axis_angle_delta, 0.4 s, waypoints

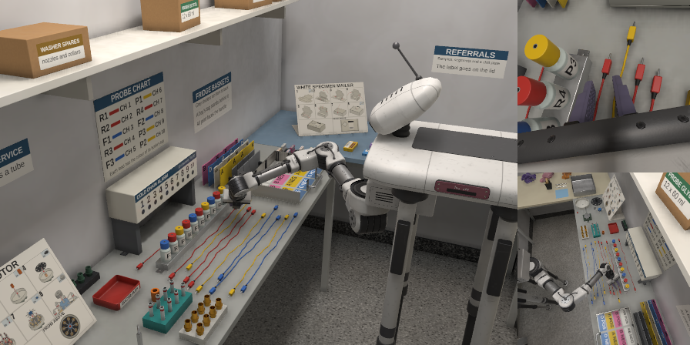R 820 -214 899, 34 -61 -71, -90 -42 -8, 26. Base. Camera 18 1495 1934, 34 -84 -43, -93 -38 0

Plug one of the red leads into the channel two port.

position: 1.3 -3.5 -2.4; rotation: 0.07 0.01 -1.00 1.0
base: 0.0 0.0 0.0
